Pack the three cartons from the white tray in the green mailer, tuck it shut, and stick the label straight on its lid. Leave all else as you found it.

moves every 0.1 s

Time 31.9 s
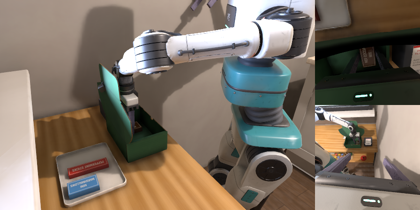C527 R545516542438568461460515590128e652499542 L463627446497600505451494587062e492531379

L500488499
L501475499
L501463499
L501455498499500500497
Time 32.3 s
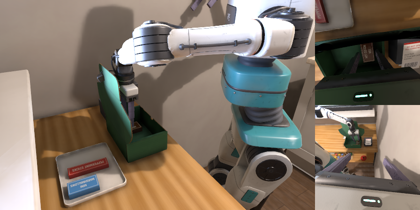C527 R545516542438568461460515590128e652499542 L463614446497600505451494587062e492526377

L501450498e501472493
L502449499e502471494
L503448498500501499500e503473494
L504447497500501499497e504474494
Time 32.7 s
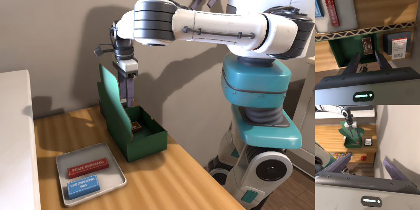C527 R545516542438568461460515590128e652499542 L465591445497600505452495587056e493513373

L506446496e505473494
L509446495499501500500
L512448491
L513450487499501499500
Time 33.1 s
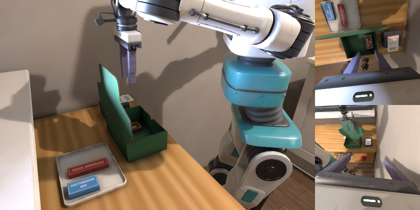C527 R545516542438568461460515590128e652499542 L469568442497600504453495588056e496502369

L511452479499501499500
L506456472498501499497e513481481
L493465466499501499500e512486481
L478475461499501499500
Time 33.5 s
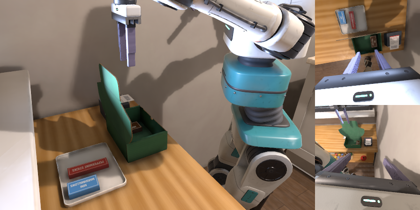C527 R546516542438568461460515590128e652499542 L470551431498600503454497589056e501494361

L469487459499501499497
L464498460
L463508460
L465515461499501500500
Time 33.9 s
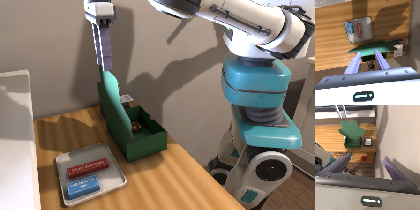C527 R545516542438568461460515590128e652499542 L453550411500600502455498589053e503497355

L469524463e500511492
L473534467499501501500
L478541472499501501500
L483546478
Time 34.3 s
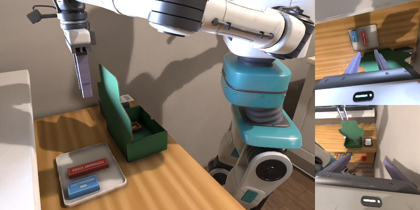C527 R545516542438568461460515590128e652499542 L442566397500600502457499590053e502504351

L487550483499500500500
L490552487e498521497
L493553491499501501500e498520498
L495553494e498519500
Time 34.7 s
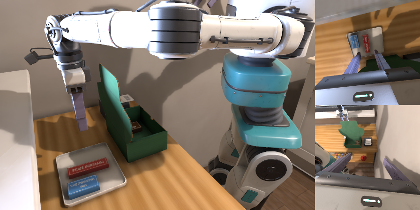C527 R545516542438568461460515590128e652499542 L439589392500600500458500591053e501514350

L497553496
L498551497
L499542499
L499531499
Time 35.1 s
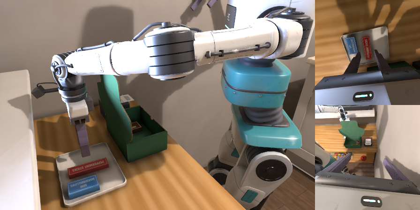C527 R545516542438568461460515590128e652499542 L438608390500600500458500591053e500523352

L500516500
L500505500
hold
hold
L500510500
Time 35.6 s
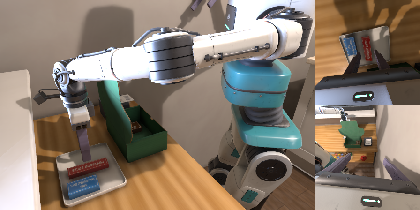C527 R545516542438568461460515590128e652499542 L438612390500600500458500591053e500526352

L500520500
L500525500
L499525500
L500523500e497508507
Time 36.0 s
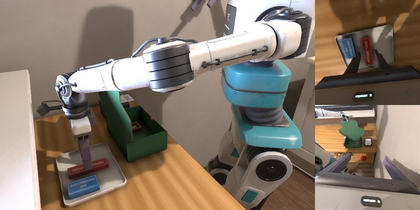C527 R545516542438568461460515590128e652499542 L437622390500600500458500591053e499531354

L500518500
L500509501
hold
hold
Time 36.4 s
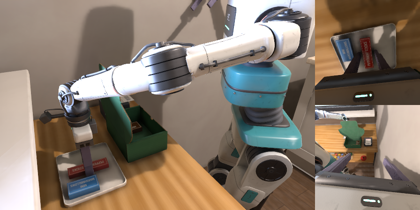C527 R545516542438568461460515590128e652499542 L438627391500600500458500591053e499532356

L499500499500499500480
hold
L500500500
hold
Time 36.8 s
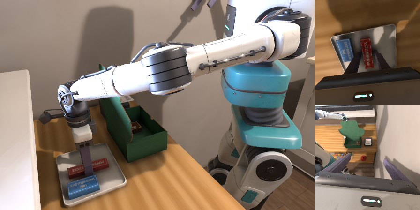C527 R545516542438568461460515590128e652499542 L437627390500600500457500590052e499533356

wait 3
L500500500500500500497
hold
hold
L500488500
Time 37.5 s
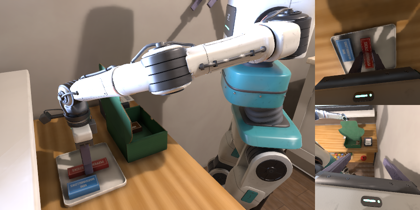C527 R545516542438568461460515590128e652499542 L438627390500600500457500590035e499533356

L500476500
L500465500
L501459501
L500452501
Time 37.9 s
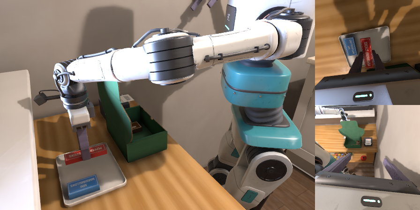C527 R545516542438568461460515590128e652499542 L438613390499600500457499590035e500526352

L500448502e501474497
L500445503
L500445504
L500446506
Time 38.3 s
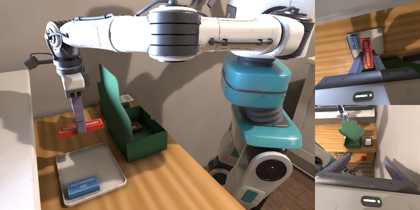C527 R545516542438568461460515590128e652499542 L437586392499600500457499590035e501515351

L499446508
L500446511e498475512
L501448514e498474515
L503450520
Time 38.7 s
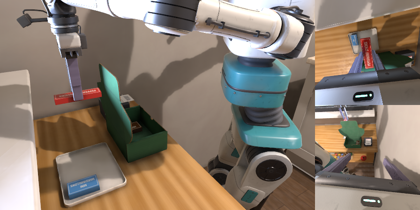C527 R545516542438568461460515590128e652499542 L438563397500600500457499590035e500505355

L505453525
L511460532499499500500
L517468539
L524478542500499500500e500484517
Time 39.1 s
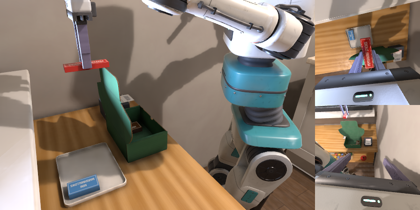C527 R545516542438568461460515590128e652499542 L444546413499600500456500590035e499497364

L530485542
L535492541
L538497540
L539503538500499499500
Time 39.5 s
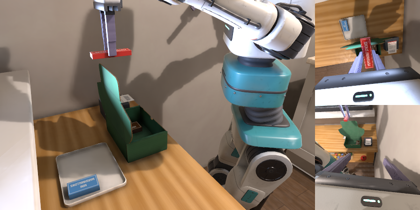C527 R545516542438568461460515590128e652499542 L459543431499600499455500589035e500492369

L539508536e500495509
L539517532501499499500e499498507
L536526525e497505504
L524539511501499499500e495514497
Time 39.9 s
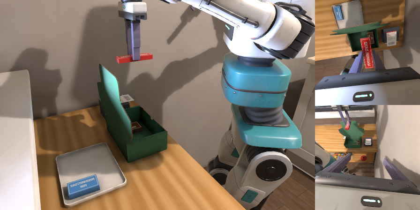C527 R546516542438568461460515590128e652499542 L475553443499600500454500589035e499492372

L511548498e495519490
L500552488
L493552483500499500500
L490551482
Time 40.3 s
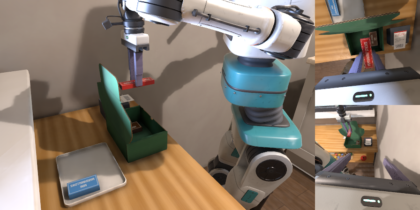C527 R545516542438568461460515590128e652499542 L475576438500600500453500588035e497502367

L490551484
L492551488e498522492
L493550491e498521496
L496542494500499500500e498518499
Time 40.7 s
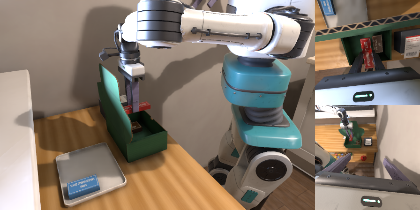C527 R545516542438568461460515590128e652499542 L472598433500600500452500588035e496512364

L498531497
L499516499
hold
hold
hold
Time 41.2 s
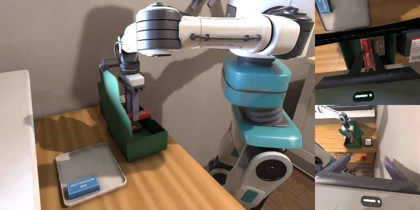C527 R545516542438568461460515590128e652499542 L471604432500600500452500588035e495517364

hold
hold
L500508500
L500518500
L500528500
